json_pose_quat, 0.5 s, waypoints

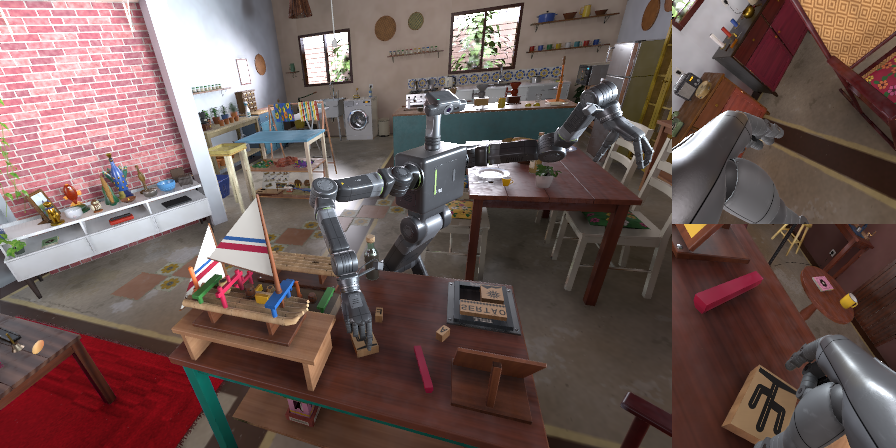R 327 -678 985, 2 0 -100, 93 -36 2, 57, tips 15 -2 125, 15 96 125, 6 43 74, -10 41 66, -22 39 59. L 567 207 1343, 0 0 -100, -100 0 0, 96, tips 15 12 123, 21 -106 124, 4 -106 125, -13 -107 122, -28 -104 102. Base. Camera 891 -1081 1710, -76 47 -45, 56 82 -10
{"right": {"position": [0.327, -0.678, 0.985], "rotation": [0.006, 0.825, 0.565, 0.006], "gripper": 0.057, "thumb": [0.015, -0.002, 0.125], "index": [0.015, 0.096, 0.125], "middle": [0.006, 0.043, 0.074], "ring": [-0.010, 0.041, 0.066], "little": [-0.022, 0.039, 0.059]}, "left": {"position": [0.567, 0.207, 1.343], "rotation": [0.000, 0.707, -0.707, -0.001], "gripper": 0.096, "thumb": [0.015, 0.012, 0.123], "index": [0.021, -0.106, 0.124], "middle": [0.004, -0.106, 0.125], "ring": [-0.013, -0.107, 0.122], "little": [-0.028, -0.104, 0.102]}, "base": [0.000, 0.000, 0.000]}

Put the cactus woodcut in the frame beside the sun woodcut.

{"right": {"position": [0.325, -0.679, 0.966], "rotation": [0.008, 0.825, 0.565, 0.003], "gripper": 0.059, "thumb": [0.015, -0.004, 0.125], "index": [0.015, 0.097, 0.125], "ring": [-0.010, 0.041, 0.065], "little": [-0.021, 0.039, 0.058]}, "left": {"position": [0.567, 0.206, 1.343], "rotation": [0.001, 0.707, -0.707, -0.001]}}
